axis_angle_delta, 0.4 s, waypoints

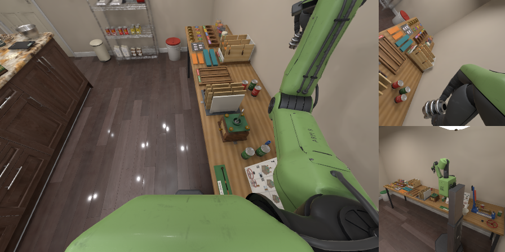R 616 -378 600, 12 -44 -89, 99 -3 14, 15, tips 15 26 124, 15 66 125, 6 45 62, -10 43 56. Base. Head 0 58. Camera 120 -1 802, 53 0 -85, 0 -100 0

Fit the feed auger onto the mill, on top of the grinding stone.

position: -0.7 3.5 -9.4; rotation: 0.29 0.88 0.38 4.6; gripper: 0.0; thumb: 0.0 1.1 -0.2; index: 0.1 -1.0 -0.2; middle: 0.0 0.0 0.0; ring: 0.0 0.0 0.0
base: 0.0 0.0 0.0
